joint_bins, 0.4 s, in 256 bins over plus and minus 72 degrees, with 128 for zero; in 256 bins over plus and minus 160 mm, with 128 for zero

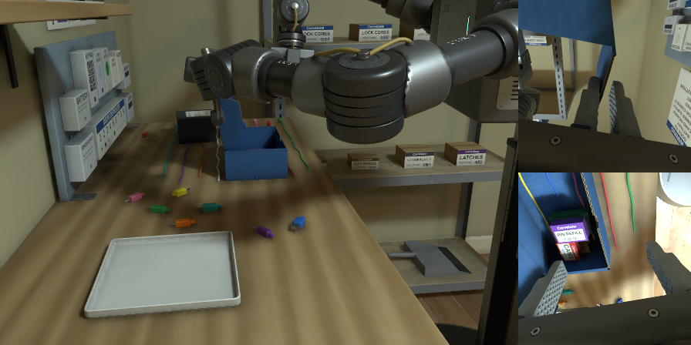R joints 112 22 -103 114 -61 13 85, 483 -72 161, 6 27 -96, -98 -15 -10, 88. L joints 75 35 -74 86 -19 28 61, 644 33 243, 16 -98 -9, 97 14 19, 13. Torso joints 706. Base. Camera 489 1053 371, 6 -94 -33, -100 -5 -2

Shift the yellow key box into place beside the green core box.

118 112 121 98 135 130 115 203 128 128 128 129 128 128 128 29 128 128 128 128
